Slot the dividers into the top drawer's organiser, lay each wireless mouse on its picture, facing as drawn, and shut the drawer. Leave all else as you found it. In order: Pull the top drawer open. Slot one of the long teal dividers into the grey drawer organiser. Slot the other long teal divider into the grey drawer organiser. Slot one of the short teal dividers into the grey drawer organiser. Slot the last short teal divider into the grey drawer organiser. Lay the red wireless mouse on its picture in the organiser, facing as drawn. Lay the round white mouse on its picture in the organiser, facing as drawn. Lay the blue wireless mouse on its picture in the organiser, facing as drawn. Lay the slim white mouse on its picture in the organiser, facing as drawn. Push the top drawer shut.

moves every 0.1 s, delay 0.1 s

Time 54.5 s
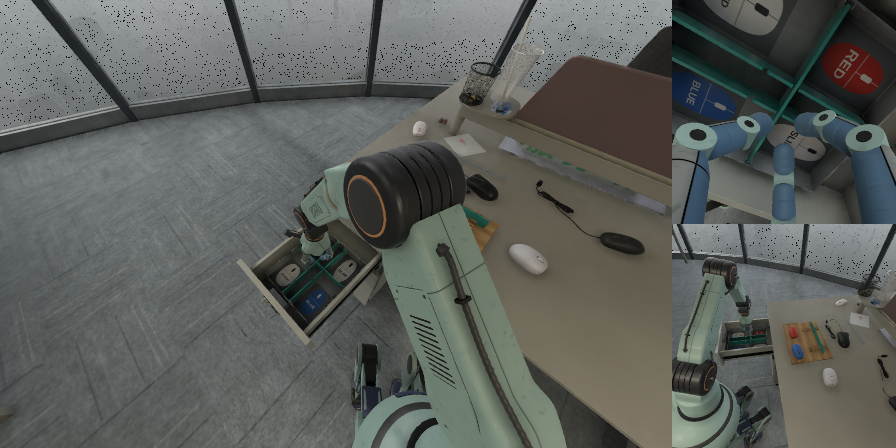C556 R491667335498600500571501571022t500481646i516509646m484509646e526540287 E509557

R504443504
R509447505
R515454506
R523461508
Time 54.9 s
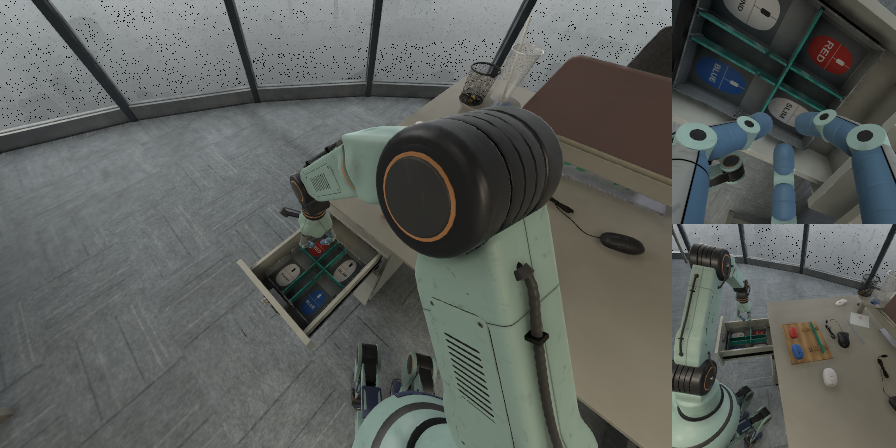C556 R494646336498600500571501571022t500481646i517509646m484509646e533528279 E509557

R529469510
R535476512
R541483513
R549490515
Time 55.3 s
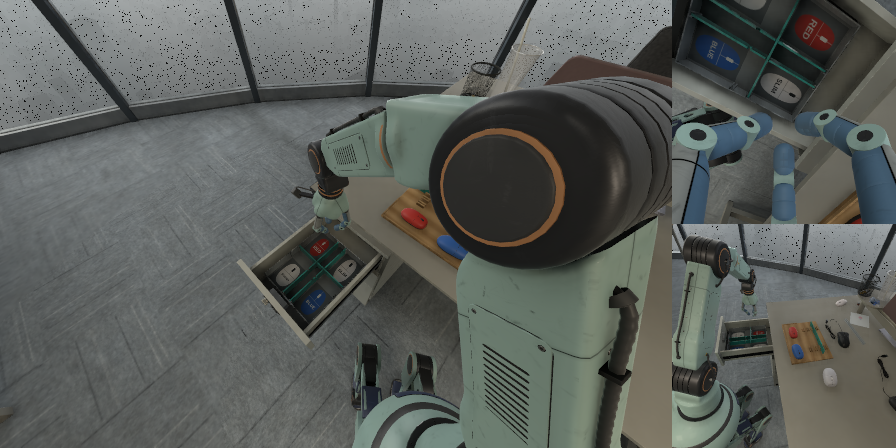C556 R507633340498600500571502571022t500481646i517509646m484509646e542523275 E509557

R553496516
R556499517500499499500
R558500518
R559500518
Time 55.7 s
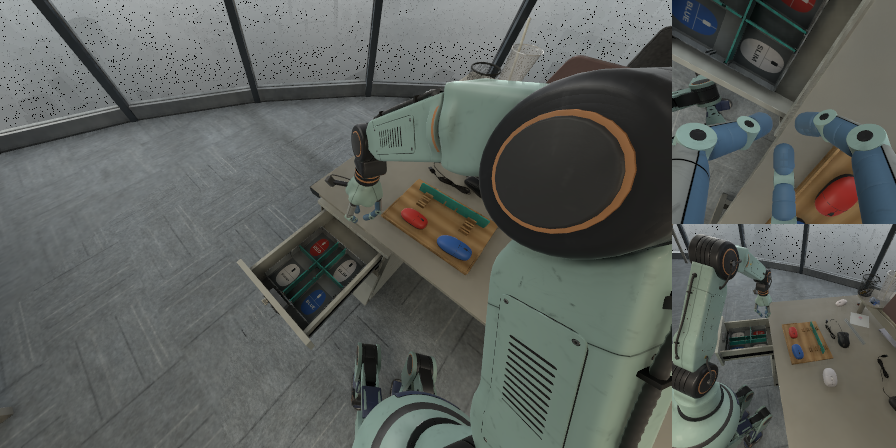C556 R531631347498600500570501571022t500481646i517509646m484509646e551523276 E509557

R560501517
R558501517
R558500517
R558500518
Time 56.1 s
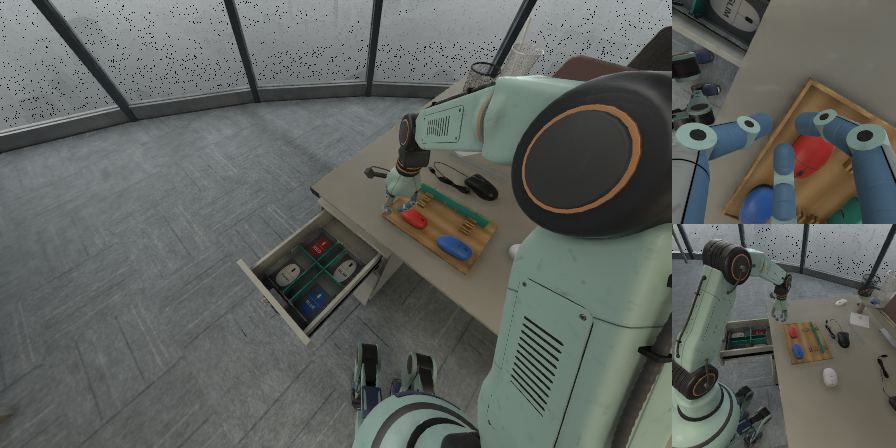C556 R556631354498600500570501571022t500481646i517509646m484509646e559526280 E509557

R559501518
R557501517
R555500516
R552501515
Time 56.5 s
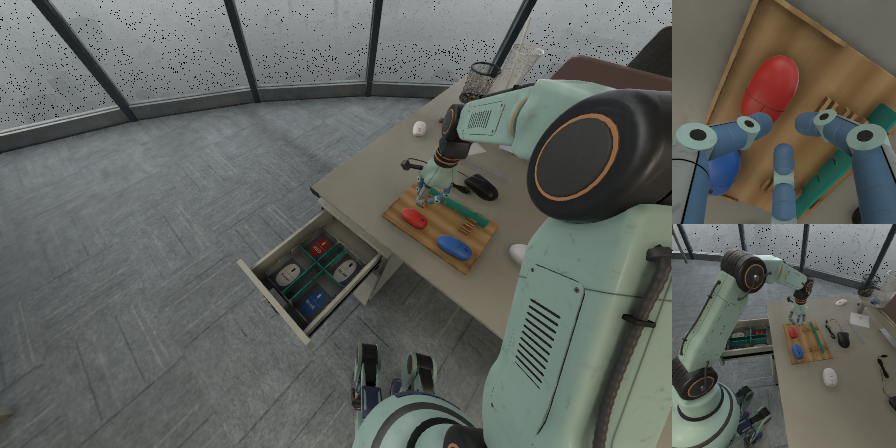C556 R585631362498600500570501571022t500481646i517509646m484509646e569532286 E509557

R546502514501499499500
R545507513
R544511513
R529509508500500499500
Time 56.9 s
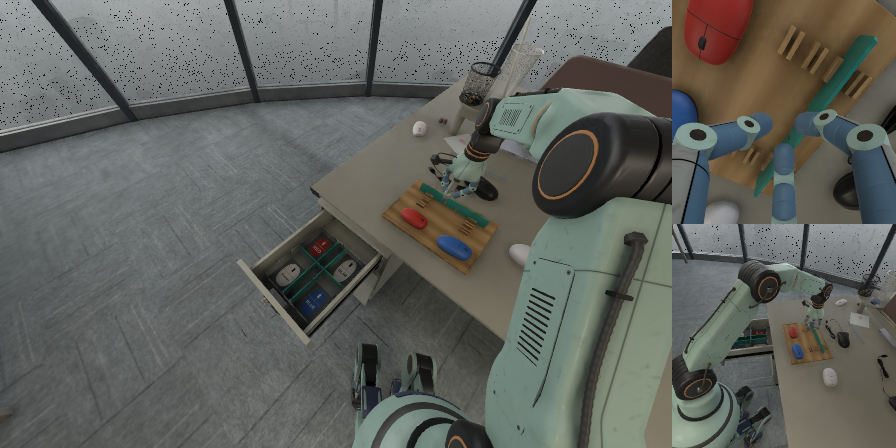C556 R605634367499600500569501572022t500481646i517509646m484509646e578542291 E509557

R510503503
hold
hold
hold
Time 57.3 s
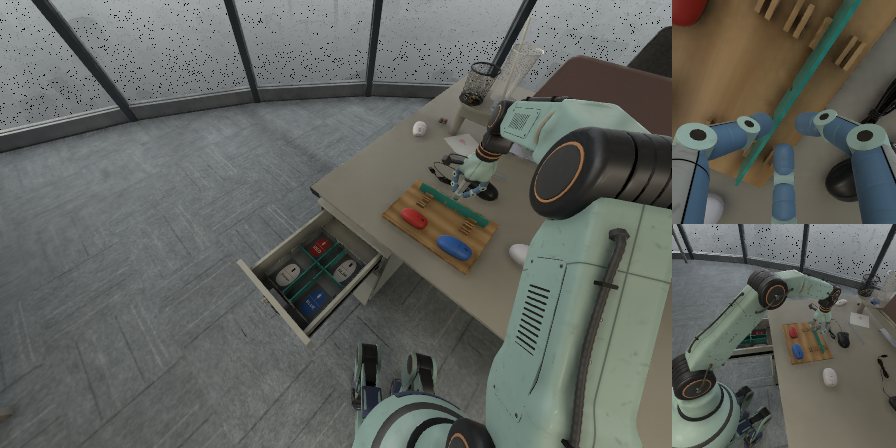C556 R607634368500600500569500572022t500481646i517509646m484509646e579543292 E509557

hold
R501510501t500502499i497499499m502499499
R502519502t500507497i490495495m509495496
R502520502t500502500i496498499m503498499
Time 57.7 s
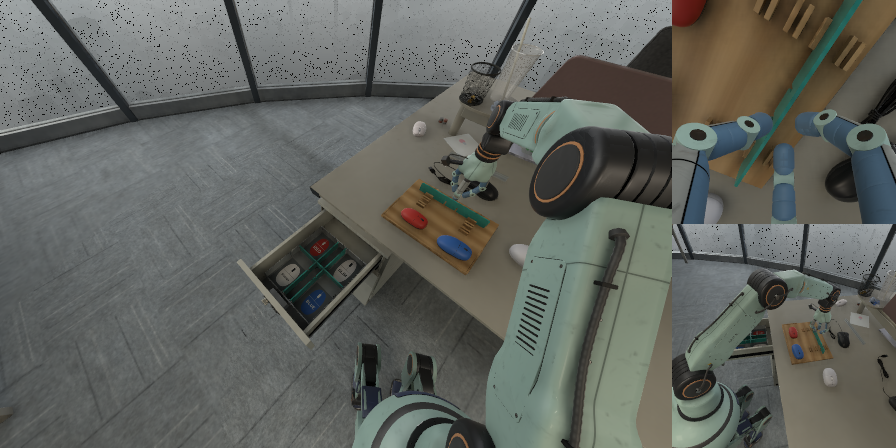C556 R608637368500600500569500572020t500482646i515509646m485509646e580545293 E509557

R501514501t500507497i491495495m509495495
R500512500t500498502i504502503m496502503
R500511500t500502500i498499500m502499500
R500508500t500495502i506503503m494503503
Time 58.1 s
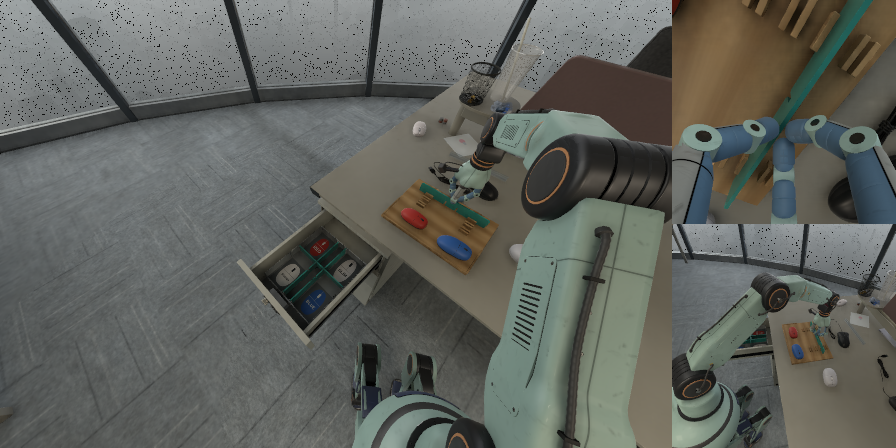C556 R608644369500600500569500572009t500486645i510506644m490506644e580548294 E509557

Rt500498501i504502502m497502502
hold
Rm498501501
Rt500504500i496498500m504498500
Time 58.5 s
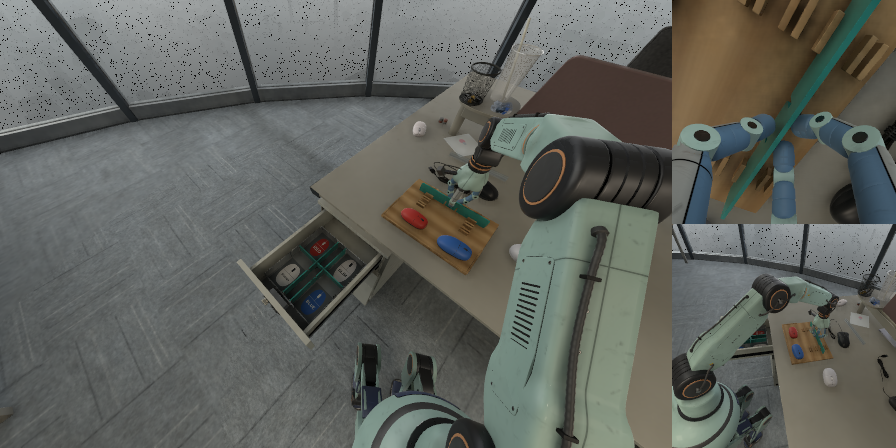C556 R608645369500600500569500572017t500483646i514508647m486508647e581548295 E509557

hold
Rt500504500i496497500
Rt500504500i496497500m504497500
Rt500504500i496497500m504497500
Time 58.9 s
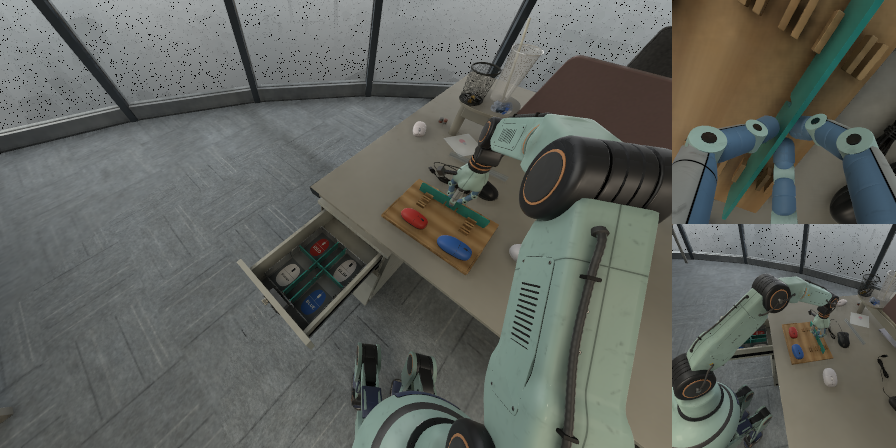C556 R608645369500600500569500572008t500487647i510506647m490506647e580548295 E509557

Rt500499500i495497500m504497500
Ri495497500m500500499
Rt500507497i493496496m507496496
Rt500518491i482490486m518489487
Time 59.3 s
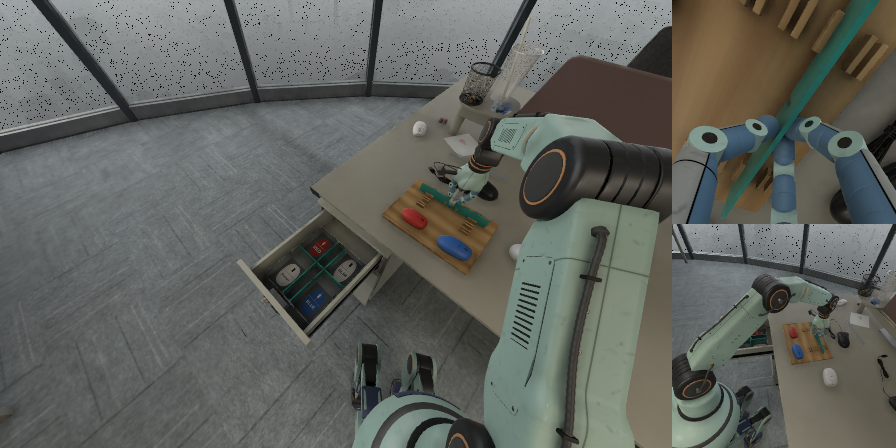C556 R608645369500600500569500572004t500487647i506504648m492505646e580548294 E509557

Rt500526485i473484475m528484477
R500498500t500526483i471482472m530482473
R500492500i472483473m529483474
R500485500i472483474
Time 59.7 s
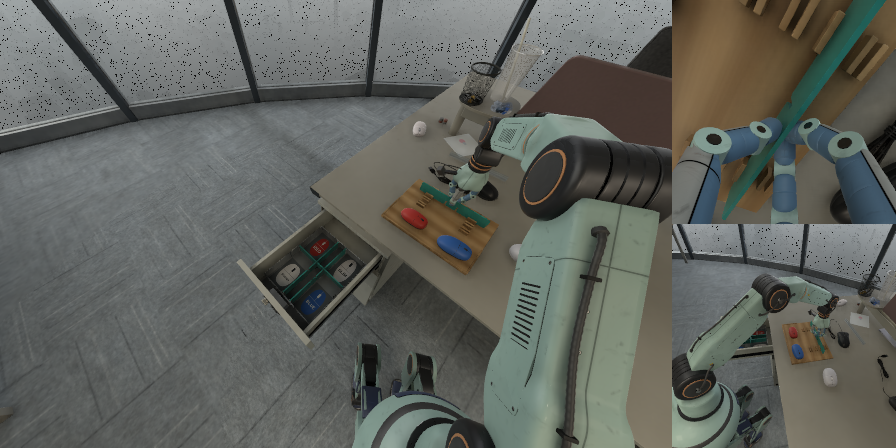C556 R608644369500600500569500572000t500490646i505504646m495504645e580547294 E509557

R500478500
R499472500
R494470498
R485470495
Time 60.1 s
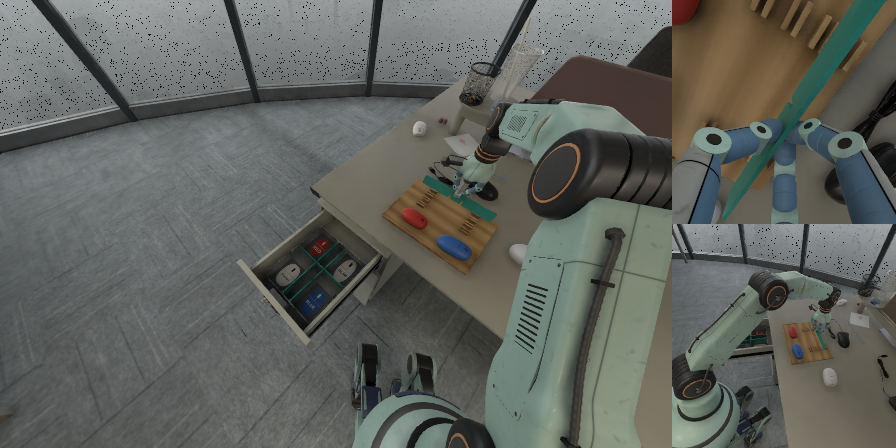C556 R607633368500600500569500572000t500490646i505504646m495504645e579542291 E509557

R466481489500501500500
R449494483
R442501480
R441501479500500501500
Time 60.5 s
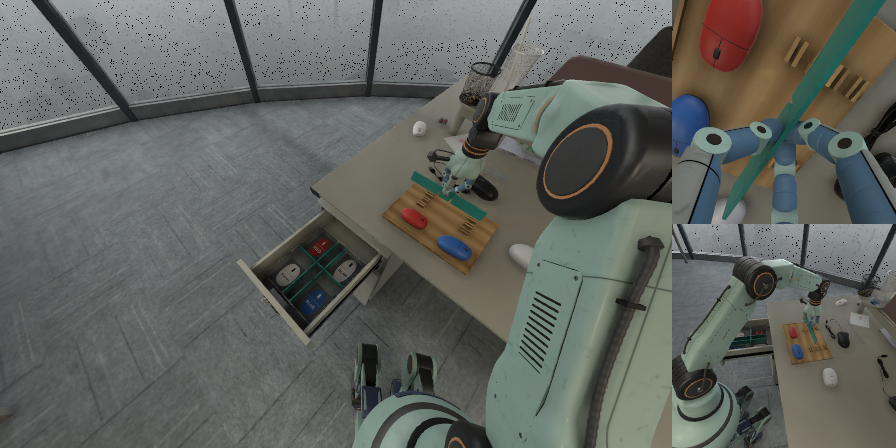C556 R588628362500600501570499571000t500490646i505504646m495504645e570531285 E509557

R440501479
R439501479
R439502479500500501500
R442502480
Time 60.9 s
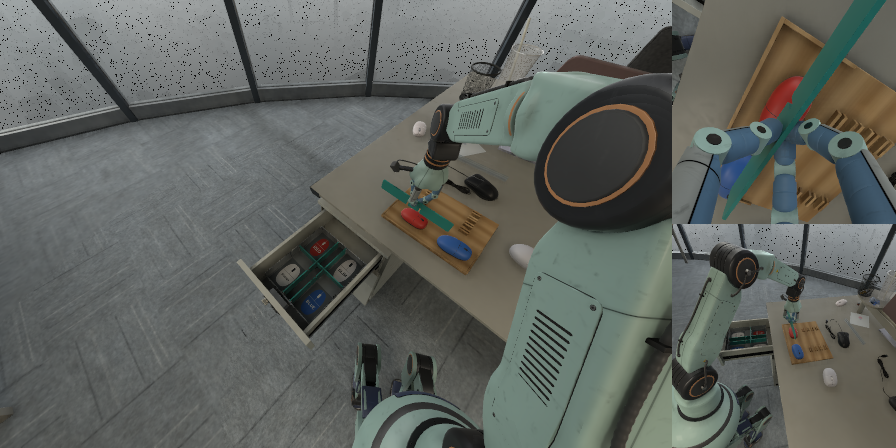C556 R561629354500600501570499571000t500490646i505504646m495504645e560524278 E509557

R442501480
R441501480500501501500
R441502480
R441502480500500502500
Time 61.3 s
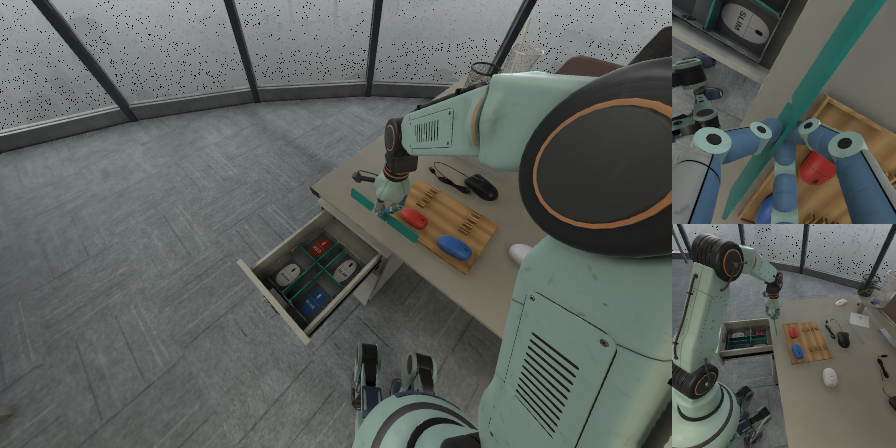C556 R532630344499600502571499571000t500490646i505504646m495504645e551520273 E509557

R440501479
R440501479501500501500
R442503480
R447505481
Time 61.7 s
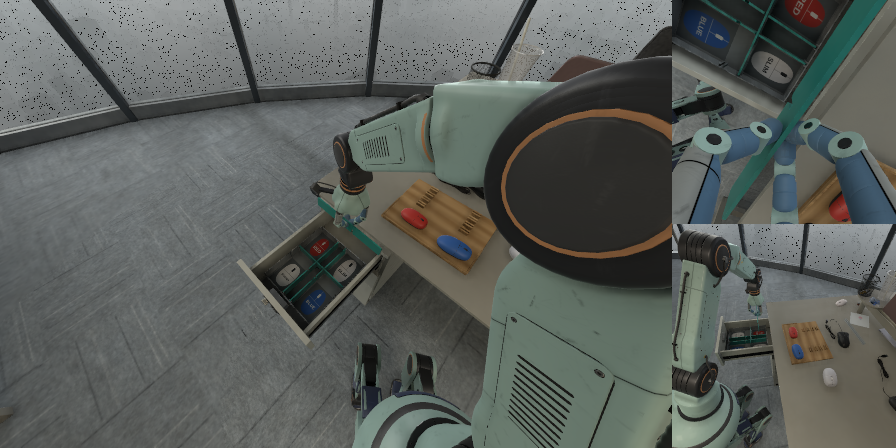C556 R510631337498600503570499571000t500490646i505504646m495504645e543520271 E509557

R451509483500500502500
R458515486
R463524487
R469534489
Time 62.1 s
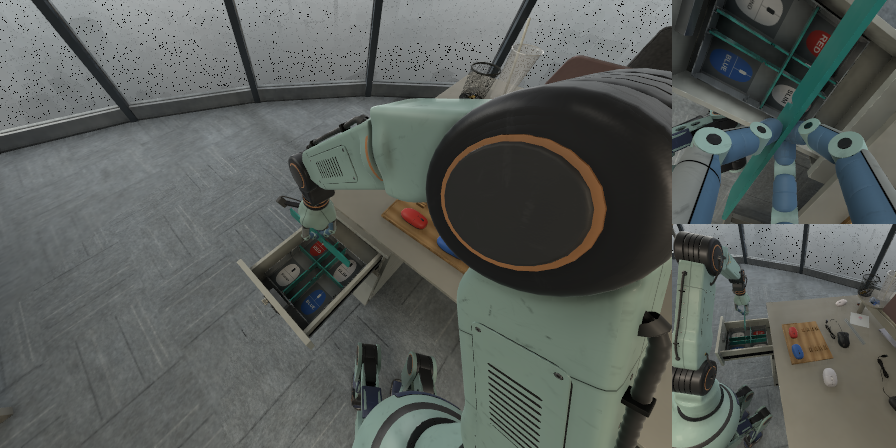C556 R491637330497600503571500571000t500490646i505504646m495504645e534523273 E509557

R480545493
R489555497
R497559499
R500560500
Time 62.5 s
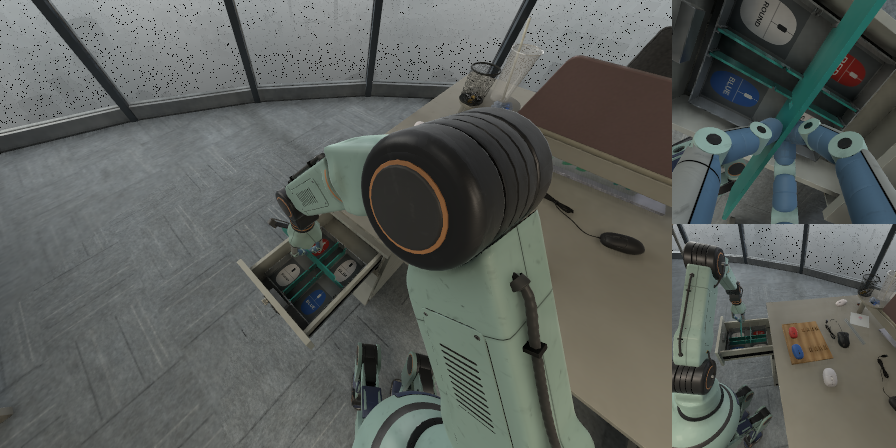C556 R485660329497600503571500571000t500490646i505504646m495504645e525534281 E509557

R501553500
R500544500501501500500
R501540500
R501537499
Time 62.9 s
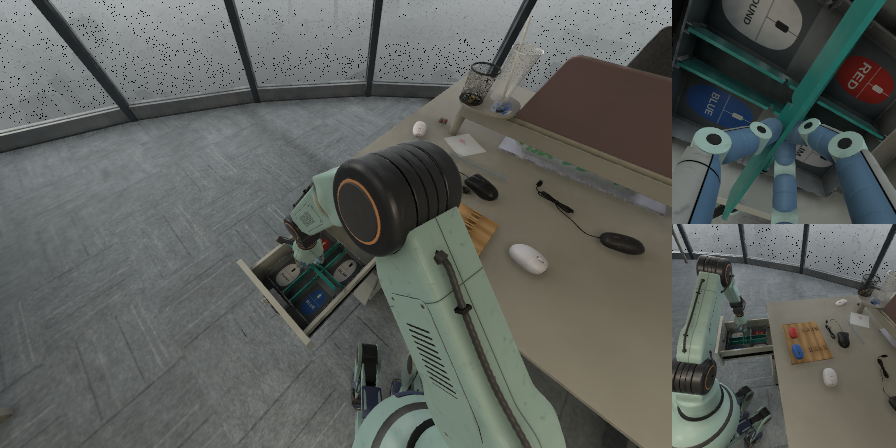C556 R485680329497600503571500570000t500490646i505504646m495504645e520547289 E509557

R501523500
hold
R500499500
hold
